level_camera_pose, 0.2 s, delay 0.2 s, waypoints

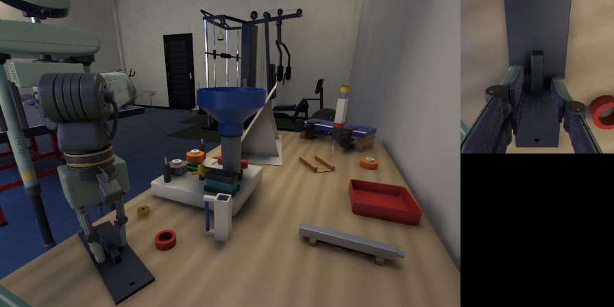R -213 281 328, 0 100 0, 71 0 70, 28. Base. Camera 313, 0 34 94, 100 0 0
R447570332500600500571500570028 B500500500

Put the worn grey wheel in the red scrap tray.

R447560332500600500571500570028
